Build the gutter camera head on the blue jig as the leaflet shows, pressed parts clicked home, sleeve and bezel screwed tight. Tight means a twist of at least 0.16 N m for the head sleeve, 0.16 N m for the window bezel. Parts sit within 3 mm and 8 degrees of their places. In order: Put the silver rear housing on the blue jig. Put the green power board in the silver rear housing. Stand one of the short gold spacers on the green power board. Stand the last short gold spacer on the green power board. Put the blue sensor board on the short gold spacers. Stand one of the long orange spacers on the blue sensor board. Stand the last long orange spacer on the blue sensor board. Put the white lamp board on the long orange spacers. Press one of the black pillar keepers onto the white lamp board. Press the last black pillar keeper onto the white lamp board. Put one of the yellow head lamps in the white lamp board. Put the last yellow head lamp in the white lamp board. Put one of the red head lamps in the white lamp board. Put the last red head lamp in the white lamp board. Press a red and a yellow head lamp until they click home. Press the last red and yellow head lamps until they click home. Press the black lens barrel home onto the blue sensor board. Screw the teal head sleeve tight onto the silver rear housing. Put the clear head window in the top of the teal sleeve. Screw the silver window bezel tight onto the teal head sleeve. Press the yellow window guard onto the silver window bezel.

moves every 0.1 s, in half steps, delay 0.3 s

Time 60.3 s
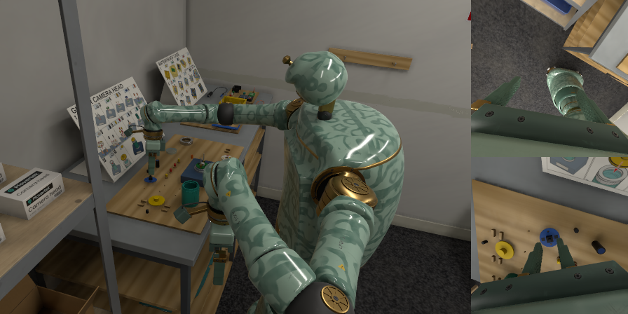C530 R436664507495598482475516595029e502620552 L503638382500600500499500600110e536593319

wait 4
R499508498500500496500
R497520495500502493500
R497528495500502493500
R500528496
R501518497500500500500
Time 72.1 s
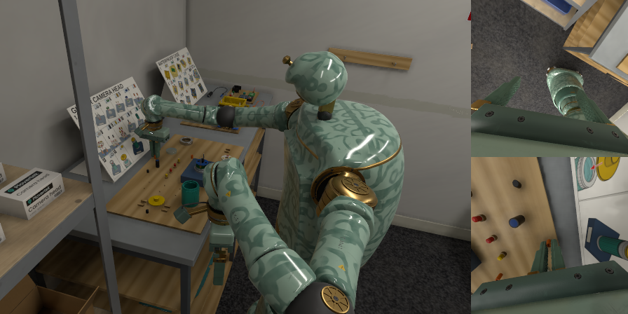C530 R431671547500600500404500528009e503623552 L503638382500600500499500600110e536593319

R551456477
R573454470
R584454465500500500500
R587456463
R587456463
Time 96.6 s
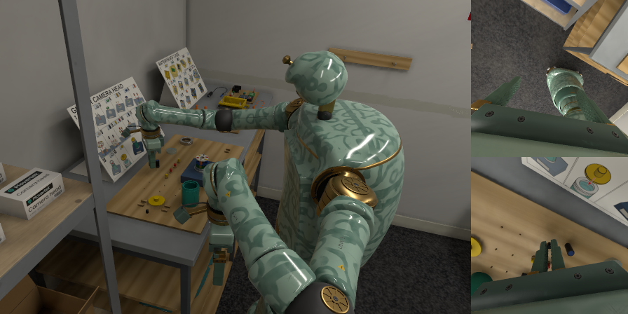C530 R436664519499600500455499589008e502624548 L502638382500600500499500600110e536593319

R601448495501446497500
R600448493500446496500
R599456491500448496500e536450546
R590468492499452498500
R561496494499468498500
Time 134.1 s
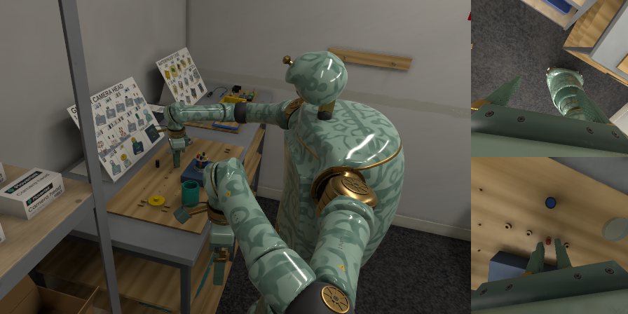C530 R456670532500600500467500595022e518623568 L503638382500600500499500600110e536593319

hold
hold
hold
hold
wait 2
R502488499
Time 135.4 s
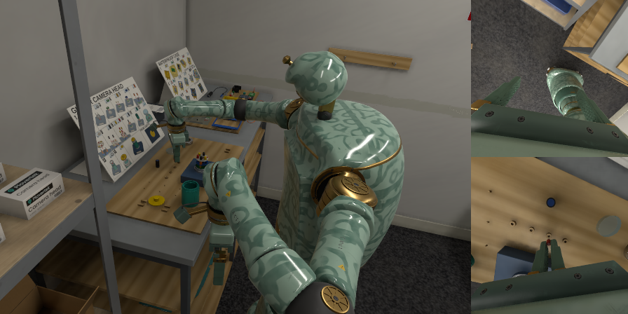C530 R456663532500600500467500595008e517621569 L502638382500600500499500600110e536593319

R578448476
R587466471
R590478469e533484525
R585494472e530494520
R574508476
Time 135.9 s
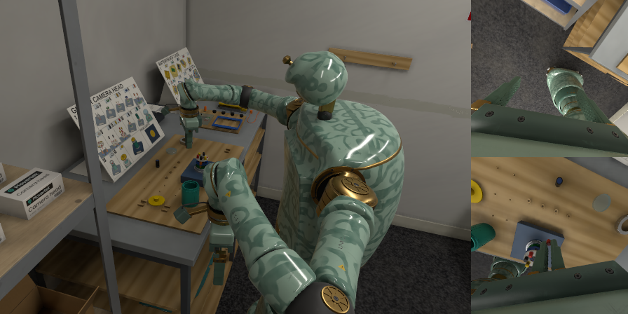C530 R470645527499600501467499595008e521609574 L503638382500600500499500600110e536593319

R547522485
R521528492
R505520497
hold
hold
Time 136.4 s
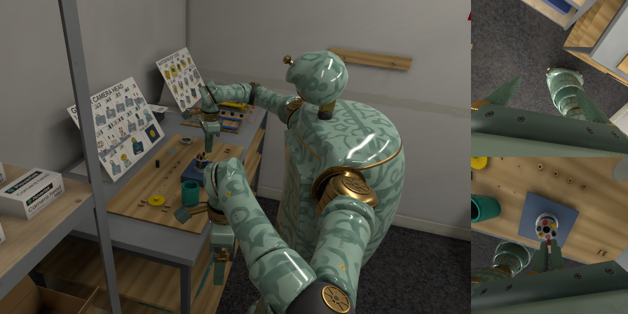C530 R487646521500600500467500595008e528607579 L503638382500600500499500600110e536593319

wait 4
R501500502
R501502502
R500506500
R500508500
R500508500
R500508500
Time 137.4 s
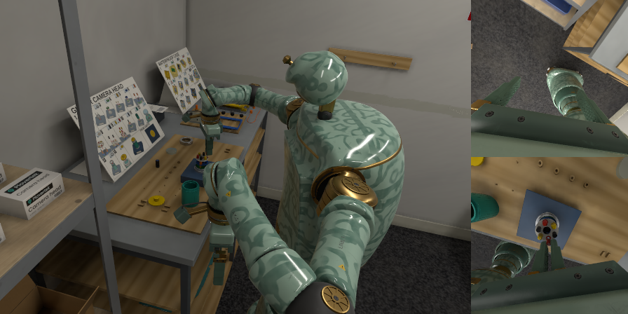C530 R488648521500600500467500595008e529608579 L503638382500600500499500600110e536593319

R502506499
hold
R500498500
hold
hold
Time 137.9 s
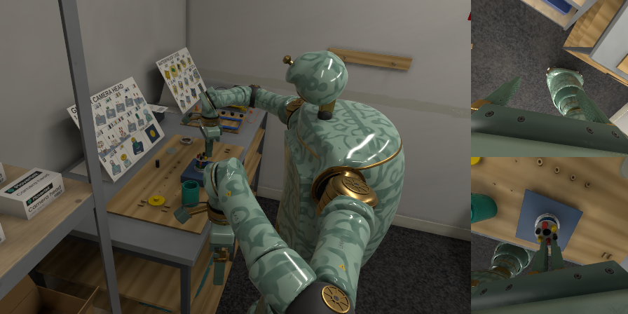C530 R487650521500600500467500595008e529609579 L503638382500600500499500600110e536593319

hold
hold
hold
hold
R501502502
hold
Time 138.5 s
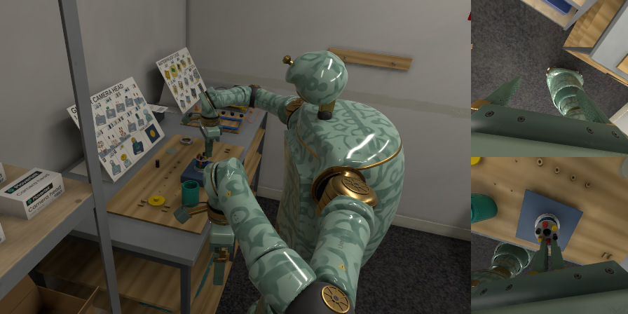C530 R487650521500600500467500595008e529609579 L503638382500600500499500600110e536593319

R500502500
R502500499500500500510
hold
hold
hold
hold
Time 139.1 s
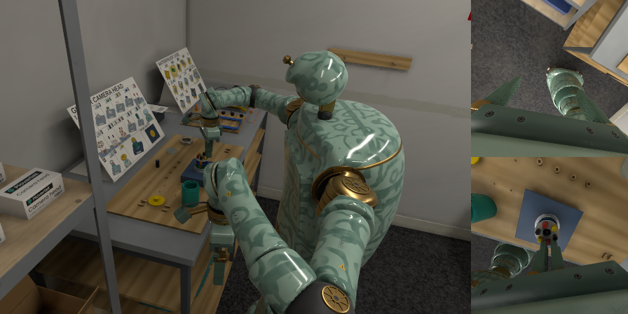C530 R487651521500600500467500595016e529609579 L503638382500600500499500600110e536593319

hold
R500486500
R500476500500496500500
R497480499501482502500
R496492500501468502500
R494498501502462503500
R494500501502460503500
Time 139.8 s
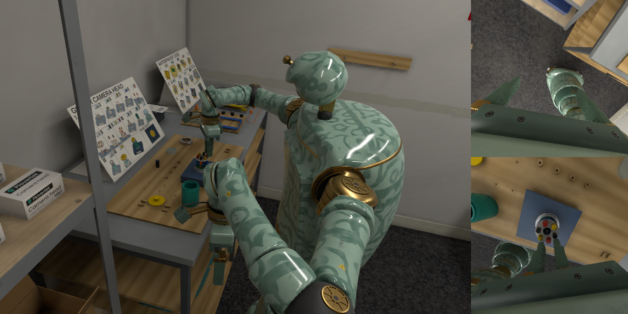C530 R487648521500600500466500594018e528608579 L503638382500600500499500600110e536593319

R493498500502458503500
R493500500501458502503
R494500501502460503500
R494500501502460503500
R495500499504460502500
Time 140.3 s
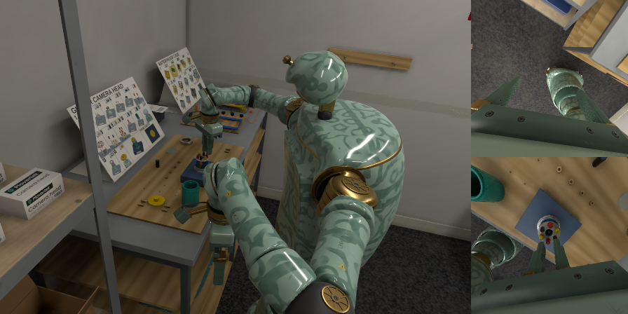C530 R486647521497600501437497577018e528609578 L503638382500600500499500600110e536593319

R495498499504460502500
R494498501504460502500e498516497
R494500501504462502500
R496502500504468502500
R497502499501474502500
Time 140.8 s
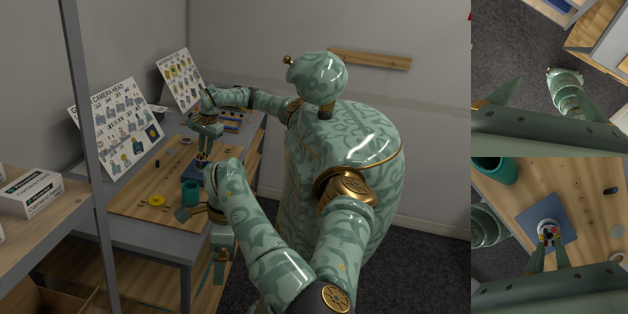C530 R484647521494600502413494549021e527611578 L503638382500600500499500600110e536593319

R498504501501486502500
R500506500
R500508500500500500500
R500510500
R498516501
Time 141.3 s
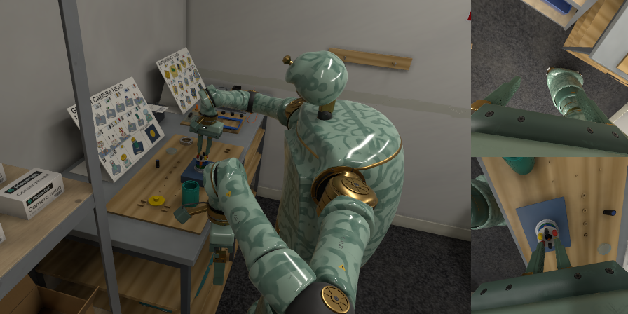C530 R482648521492600503403492524021e527614577 L503638382500600500499500600110e536593319

R498520501
R498524501
R498528501
hold
R497528502
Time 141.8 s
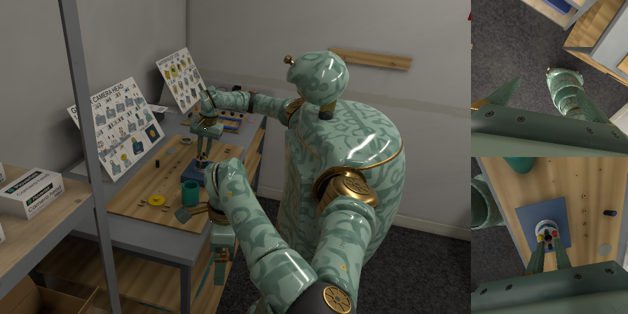C530 R483649521491600503403491524021e527615577 L503638382500600500499500600110e536593319

hold
hold
R498518501
R498508501500500496500
R498506501498500489500
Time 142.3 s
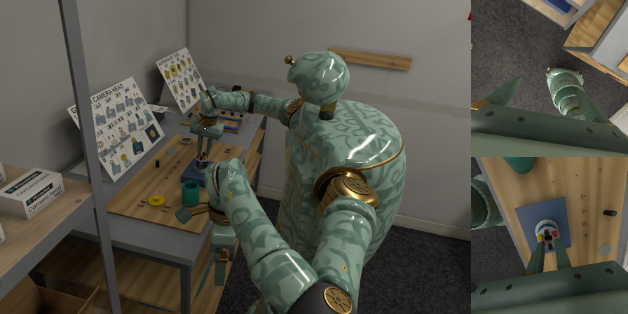C530 R483649521491600503403491524021e527615577 L503638382500600500499500600110e536593319

R498508501495502484500
R498508501494502482500
R498508501495500484500
R498512501496500486500
R500518500498500489500
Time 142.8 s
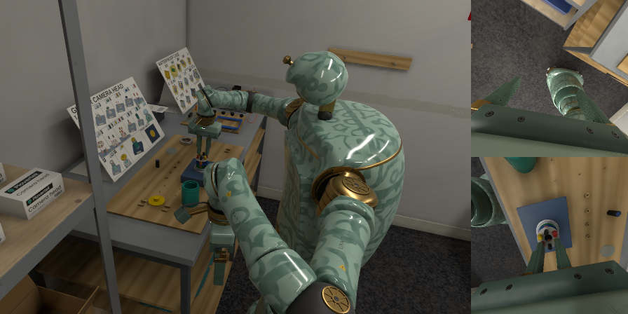C530 R482649521498600501403498524021e525614576 L503638382500600500499500600110e536593319

R500524500
R503528501
R503530501
hold
hold
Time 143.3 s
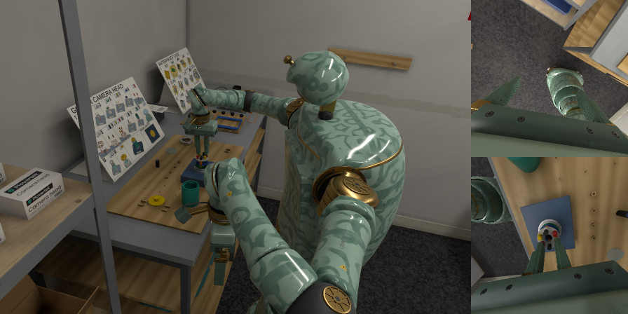C530 R482649521508600499403508523021e523613575 L503638382500600500499500600110e536593319

R501520502
R500512500
R497500495
R495490487
R492490479
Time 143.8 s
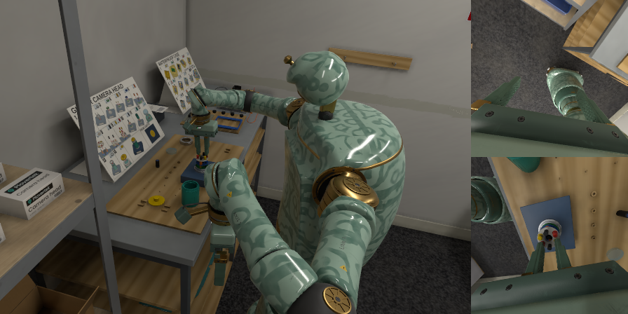C530 R482649521508600499403508523021e524613575 L503638382500600500499500600110e536593319

R495496480
R499504487
R500506496
R502508499
R503510501
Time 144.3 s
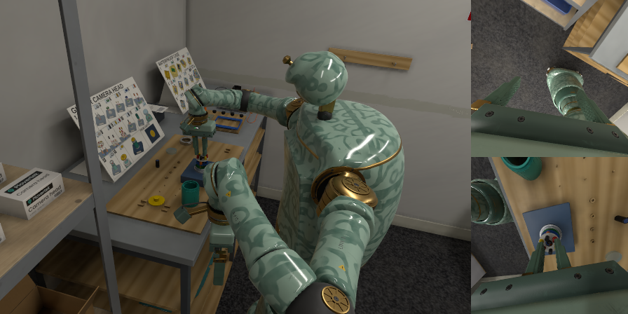C530 R481648518509600499403509524021e520612573 L503638382500600500499500600110e536593319

R503516501
R504520500
R504524500
R504530500
hold
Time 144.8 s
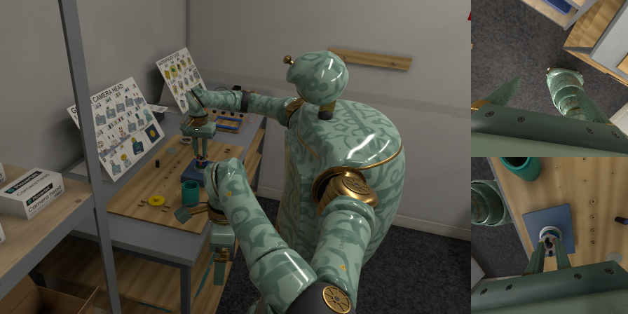C530 R480649517508600499403508524021e520613573 L503638382500600500499500600110e536593319

hold
hold
R503518501
R503508501500500500500
R503506501501500506500
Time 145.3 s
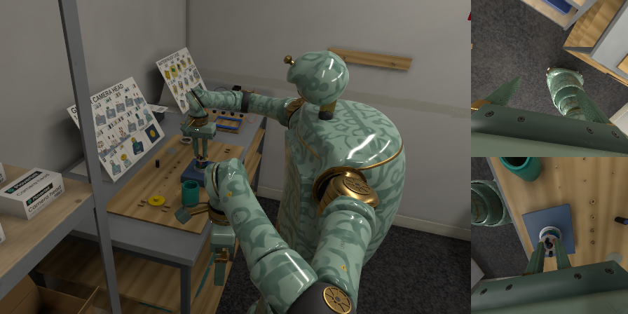C530 R481649517507600499403507524021e520613573 L503638382500600500499500600110e536593319

R504506500504500514500
R504508500505500516500
R503508501505500516500
R503512501503500512500
R503518501501500509500
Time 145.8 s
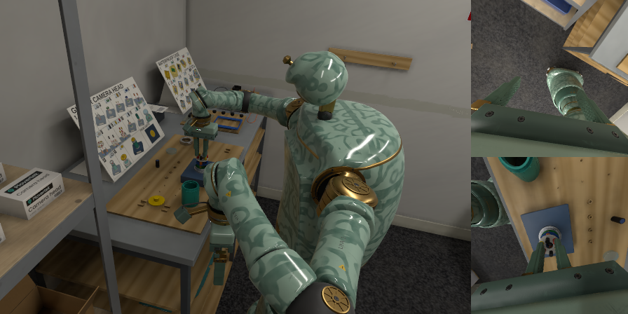C530 R481649517501600500403501524021e521613574 L503638382500600500499500600110e536593319

R501524502500500504500
R501528502
R501530502
R501528502501500497500
hold
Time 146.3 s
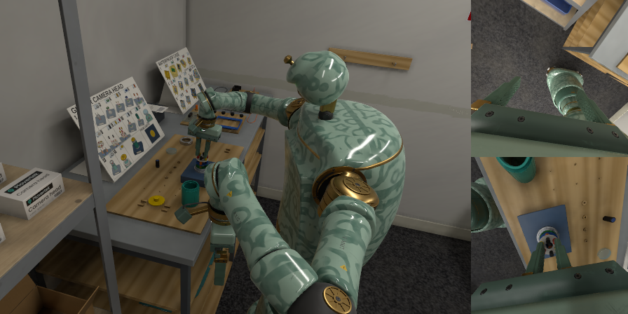C530 R481649517491600502403491524021e524615575 L503638382500600500499500600110e536593319

hold
R500516500
R498500501
R487474505501494497500
R468452509501490497503
R440472516501482497500
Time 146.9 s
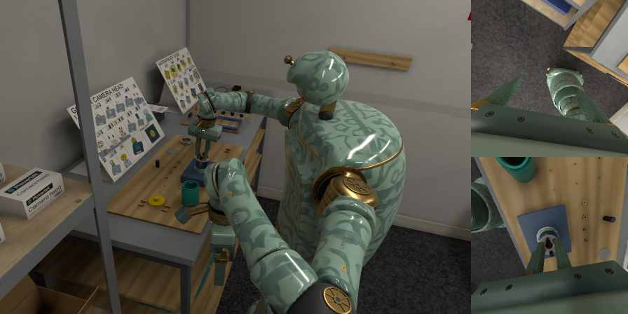C530 R481649517491600502403491524021e523614575 L503638382500600500499500600110e536593319

R417512525500474496500
R406536529501470495500
R404542530500470496503
R406542529500470496500
R409542530501470497500e462532446
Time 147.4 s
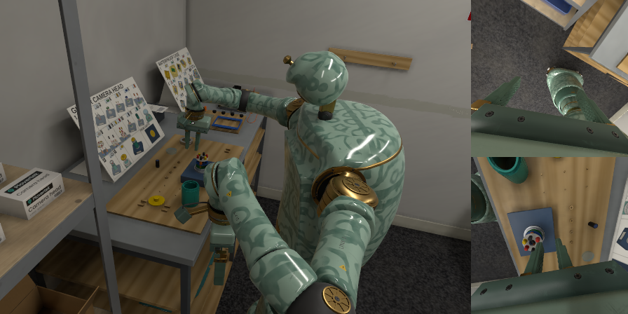C530 R469644521495600502401494511024e518613571 L503638382500600500499500600110e536593319

R410540529501472497500e461528440
R420540525501474497500
R447542517502482499500
R476536507501492502503
R493520504
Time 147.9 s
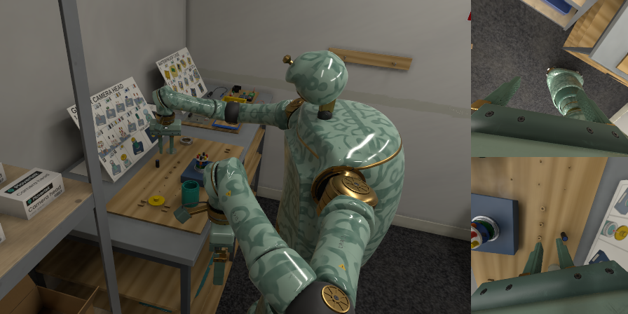C530 R444655528500600500401500484027e507622557 L503638382500600500499500600110e536593319

R499508503
hold
hold
hold
hold
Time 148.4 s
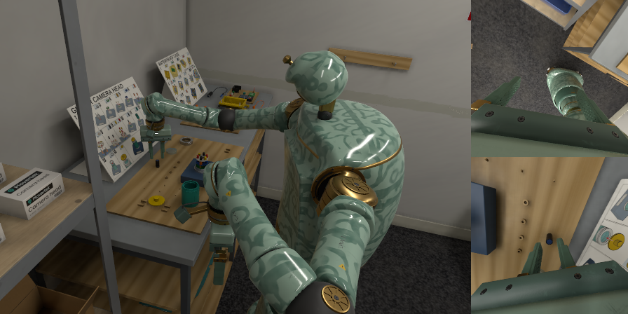C530 R437662531501600500403501476030e504626550 L503638382500600500499500600110e536593319

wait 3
R502506499500498500500
R502514499
R502520499
R502522499
R500514500
hold
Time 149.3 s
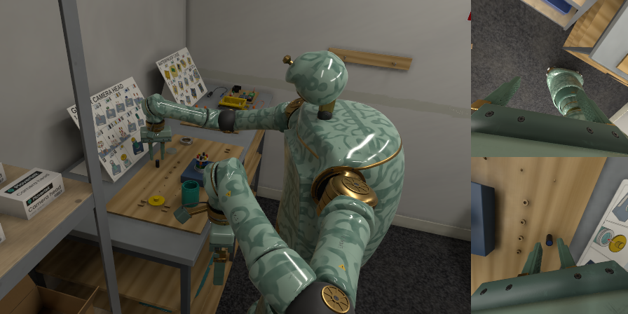C530 R437664530500600500403500476030e504627550 L503638382500600500499500600110e536593319

hold
R503498501500500500477
hold
hold
hold
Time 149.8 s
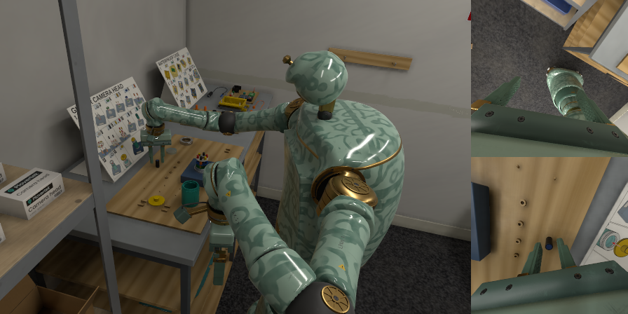C530 R437667530500600500403500476030e505628550 L503638382500600500499500600110e536593319

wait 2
R500486500
R503470498500498500500
R516444495500492500500
R534426492500480500500
R561428486500466500500e524450558
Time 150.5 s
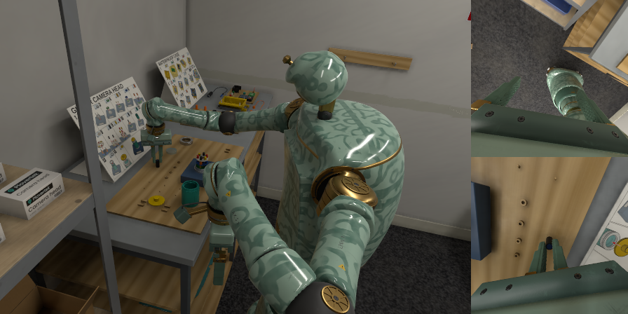C530 R437666531500600500403500475013e505628550 L502638382500600500499500600110e536593319

R586440480499454498500e536446570
R598450478498446497500e542452566
R602452476498444497500e541452555
R602452476498444497500e540448549
R600456477500446496500e538452542
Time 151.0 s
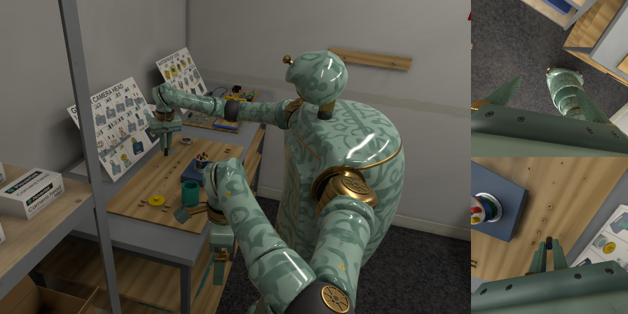C530 R449650527499600501411499454013e509618561 L503638382500600500499500600110e536593319

R594476478500448496500
R583498480498454497500
R555520487499470498500
R524532493
R505524497
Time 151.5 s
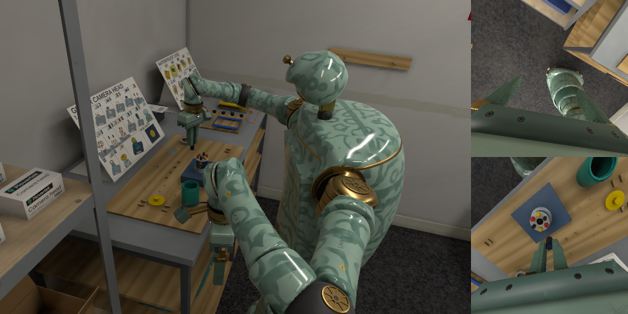C530 R474639521500600501444501417013e519607573 L503638382500600500499500600110e536593319

R500508500
hold
hold
hold
hold
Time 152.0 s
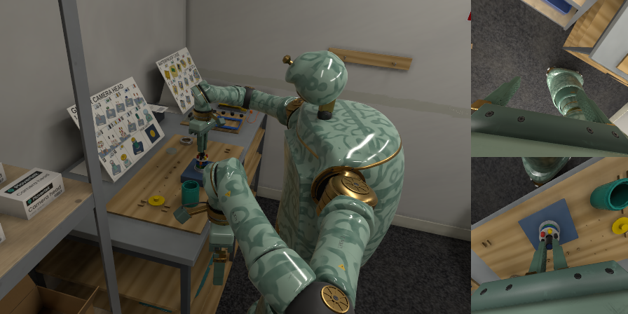C530 R481644519500600500456501410013e523610575 L502638382500600500499500600110e536593319

hold
R502500499
R502502499
R502504499
R502506499
R502508499
R502508499
hold
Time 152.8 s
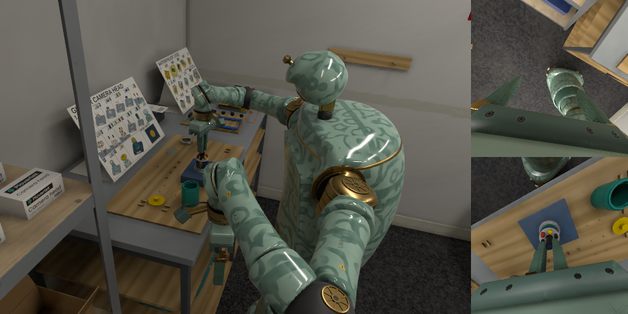C530 R482645519500600500456501410013e523610575 L503638382500600500499500600110e536593319

hold
hold
R500502500
R500504500
R501506502
R501508502
